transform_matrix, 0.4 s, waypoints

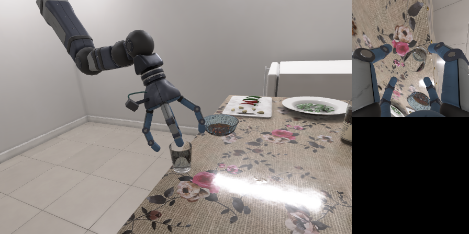R 572 -161 96, 41 -11 -91, -43 85 -30, 106, tips 0 -61 147, 61 0 147, 0 61 147, -61 0 147. Camera 789 -599 334, -42 84 -35, 90 42 -7
matrix: -0.808 -0.427 0.406 0.572 -0.509 0.853 -0.115 -0.161 -0.298 -0.299 -0.907 0.096; gripper: 0.106; thumb: 0.000 -0.061 0.147; index: 0.061 0.000 0.147; middle: 0.000 0.061 0.147; ring: -0.061 0.000 0.147

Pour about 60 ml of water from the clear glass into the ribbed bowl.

matrix: -0.725 -0.346 0.595 0.547 -0.532 0.830 -0.166 -0.153 -0.437 -0.437 -0.786 0.144; gripper: 0.110; thumb: 0.000 -0.062 0.147; index: 0.063 0.000 0.147; middle: 0.000 0.063 0.147; ring: -0.063 0.000 0.147
